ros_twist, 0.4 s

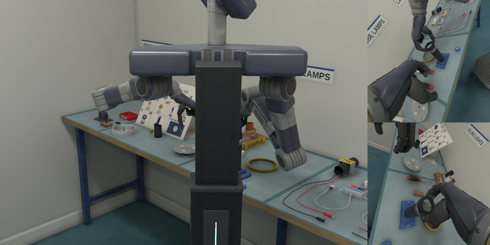R 448 -108 191, 0 0 -100, 97 26 1, 47, tips 15 16 124, 24 78 125, 6 78 125, -10 42 56, -22 41 52. L 479 98 229, 0 0 -100, -8 100 0, 52, tips 15 -13 124, 24 -81 125, 6 -80 125, -10 -40 66, -21 -39 60. Base. Camera -1422 54 858, 95 3 -31, 3 -100 0

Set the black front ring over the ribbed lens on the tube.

right_twist: {linear: {x: 0.001, y: -0.004, z: -0.002}, angular: {x: 0.00, y: 0.00, z: 0.00}}
right_gripper: {position: 0.032}
right_thumb: {thumb_x: 0.000, thumb_y: 0.000, thumb_z: 0.000}
right_index: {index_x: 0.000, index_y: 0.000, index_z: 0.000}
right_middle: {middle_x: 0.000, middle_y: 0.000, middle_z: 0.000}
right_ring: {ring_x: 0.000, ring_y: 0.000, ring_z: 0.000}
right_little: {little_x: 0.000, little_y: 0.000, little_z: 0.000}
left_twist: {linear: {x: 0.000, y: 0.000, z: 0.000}, angular: {x: 0.00, y: 0.00, z: 0.00}}
left_gripper: {position: 0.052}
left_thumb: {thumb_x: 0.000, thumb_y: 0.000, thumb_z: 0.000}
left_index: {index_x: 0.000, index_y: 0.000, index_z: 0.000}
left_middle: {middle_x: 0.000, middle_y: 0.000, middle_z: 0.000}
left_ring: {ring_x: 0.000, ring_y: 0.000, ring_z: 0.000}
left_little: {little_x: 0.000, little_y: 0.000, little_z: 0.000}
cmd_vel: {linear: {x: 0.000, y: 0.000}, angular: {z: 0.000}}
